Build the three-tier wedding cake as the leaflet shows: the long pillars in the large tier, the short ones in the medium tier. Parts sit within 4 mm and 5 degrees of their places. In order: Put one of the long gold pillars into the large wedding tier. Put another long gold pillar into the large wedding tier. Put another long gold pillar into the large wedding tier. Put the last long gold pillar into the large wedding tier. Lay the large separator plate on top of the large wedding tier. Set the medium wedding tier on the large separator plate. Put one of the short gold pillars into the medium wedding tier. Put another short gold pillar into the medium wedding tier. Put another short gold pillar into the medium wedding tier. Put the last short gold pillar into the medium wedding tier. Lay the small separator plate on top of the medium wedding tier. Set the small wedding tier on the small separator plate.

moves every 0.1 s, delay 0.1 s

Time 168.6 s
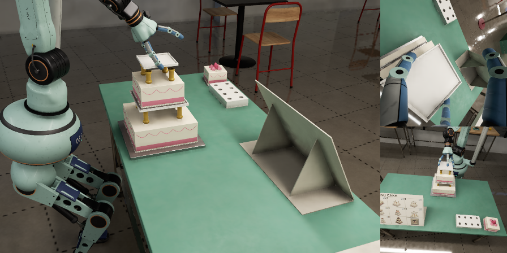C529 R470605581554580524569473433142t500431652i576543644m432548644e358526589

R500507500
R500507500
R500506500
hold
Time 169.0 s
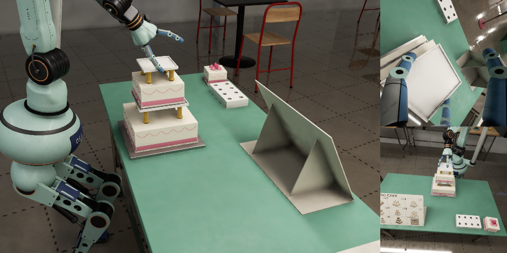C529 R470608581554580524569474433142t500431652i576543644m432548644e359526589

hold
R500502500
hold
Rt500491497m495502498
R500501500t500480492m485507492
Rt500476490m484507491
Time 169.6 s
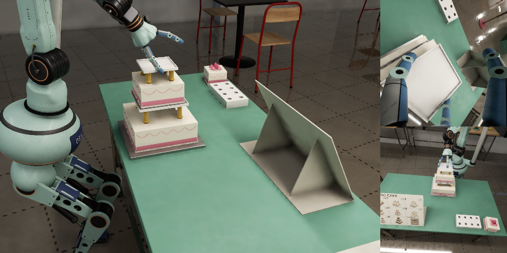C529 R470608581554581524569474433142t500428651i576543644m431550644e359526589

Rt500480490m485506490
Rt500493496m496498499
Rm501494504
Rm504493506
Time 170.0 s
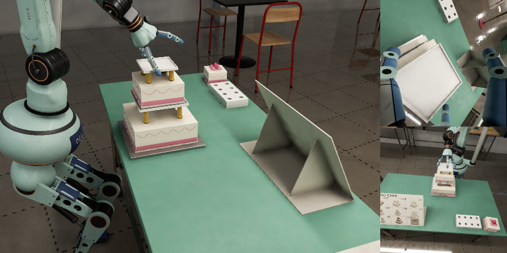C529 R470608581554580524569474433142t500407641i576543644m416553637e359526589

Rm503494504
hold
hold
R500492500t500499500
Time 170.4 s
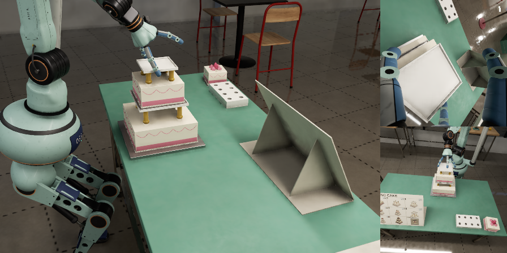C529 R470608581554580524569474433142t500407641i576543644m419547641e359526589

R500484500
R500483500
R500487500
R500492500
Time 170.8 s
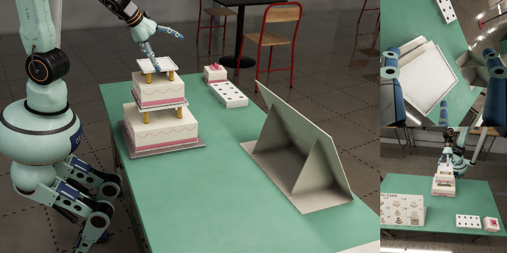C529 R470602581554580524569473433142t500406641i576543644m419547641e357526590

R500498500
hold
hold
R511495510499501501500t500511505i494497503m510494506
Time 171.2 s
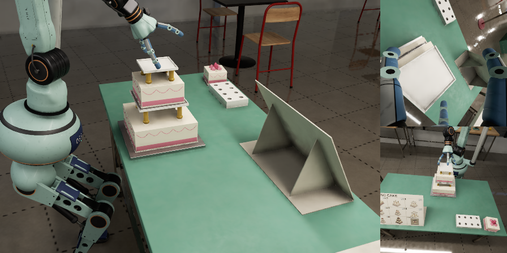C529 R470601581554580524569474433142t500406641i576543644m419547641e357526590

R523490521
R532490530498502501500m509494505
R537492536499503501500m505497502
R538499540501504502500
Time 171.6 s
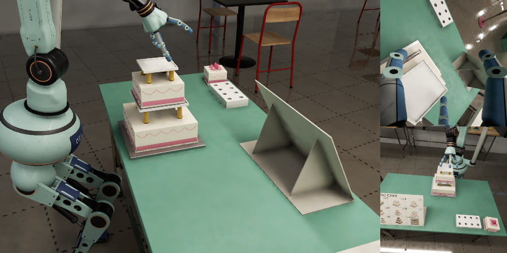C529 R484597595553582520567474431142t500417646i570541647m430541647e365526583

R537508542502505502500t500501500i499499500
R533518542502505502500t500500499i497498501m502499501
R529525541503506502500t500506502i490494503m510494503
R525532538504508503500t500502501i500501500m500499500
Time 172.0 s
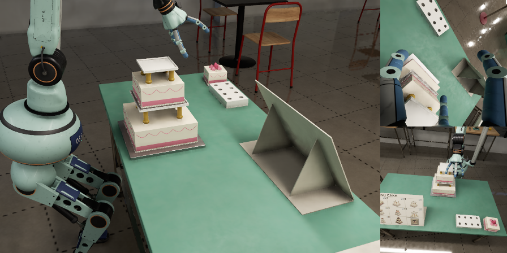C529 R497604610551584518563478425142t500419646i567539648m432539648e383528582

R523537537505508503500i502502499m498501499
R522540536505508503500t500499499i505503498
R520541535504508502500
R518541533504508502500
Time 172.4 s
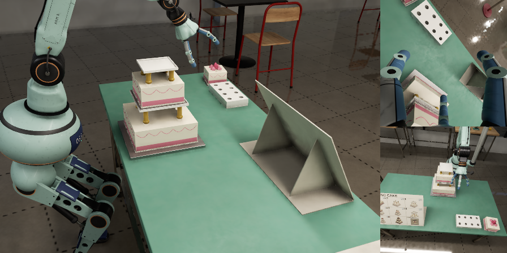C529 R506620625549585517554486417142t500420647i569540647m431540647e400533588

R518542534505508502500
R518542535505508502500
R518540534504509502500
R518540535504509502500
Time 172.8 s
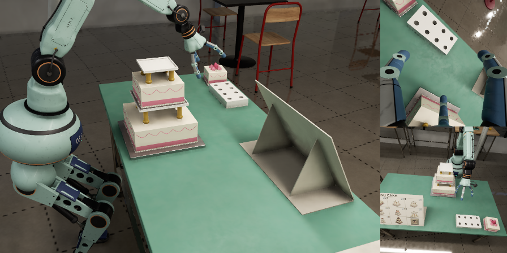C529 R514638641548586516543493410142t500420646i569540647m431540647e416543598

R518540535504508502500
R517540534503508501500
R516536530503508501500
R512528523502507500500
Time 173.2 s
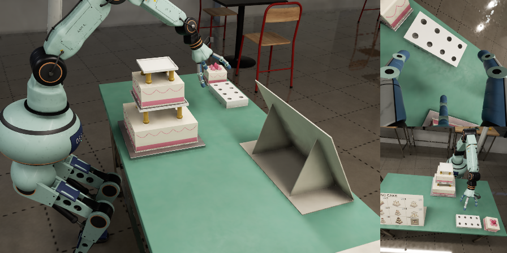C529 R522654655547587515532499405142t500420646i569540647m431540647e428556608

R507518514501505500500
R503509507
hold
hold
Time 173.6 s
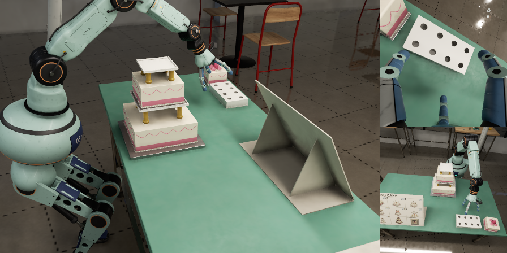C529 R524659659548587513528499404142t500420646i569540647m431540647e431561612

hold
hold
R500496500e500496500
R500490500e499490500
R501483500e499484500
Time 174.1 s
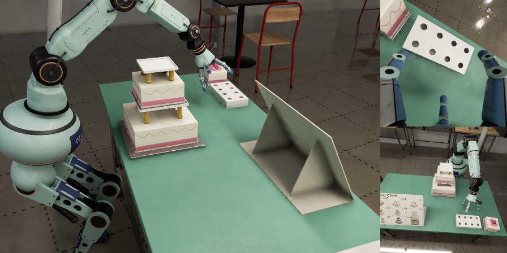C529 R524657659548587513528499404142t500420646i569540647m431540647e430559612

R501478500e499480500
R501473500e498476499
R500475500e498477499
R500477500e499478499
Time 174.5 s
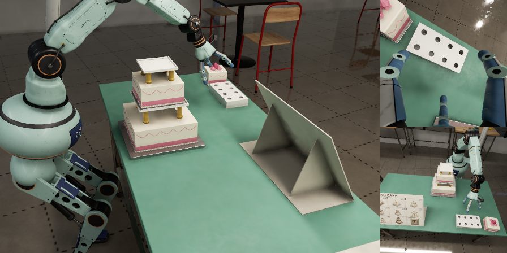C529 R524647659548587514528500404142t500420646i569540647m431540647e430549612

R500480500500500500500e500479500
R501480500e500479500
R501479500e500478500
R500480499e501478500
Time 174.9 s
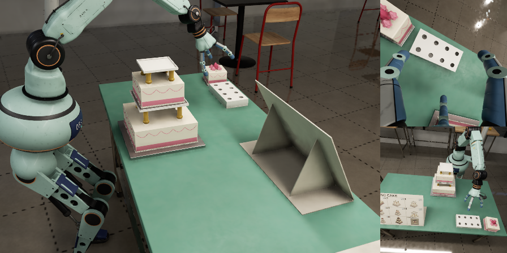C529 R525637659548586514528500404142t500420646i569540647m431540647e430540612

R501479500e501477500
R501480500e502477501
R500479500e502475501
R500479500e502473501
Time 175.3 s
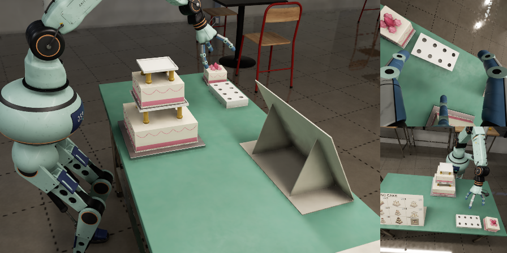C529 R525628659548587513528499404142t500420646i569540647m431540647e430530612

R499486500e504476503
R499493500e504482503
R498500500
hold
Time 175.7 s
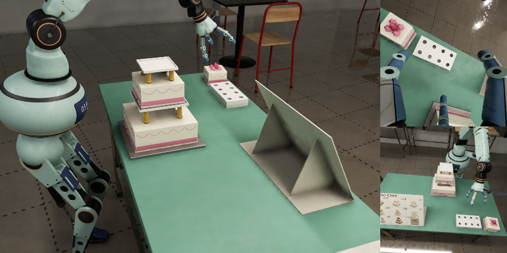C529 R525623659548587514528500404142t500420646i569540647m431540647e432522613

hold
hold
hold
B500501500
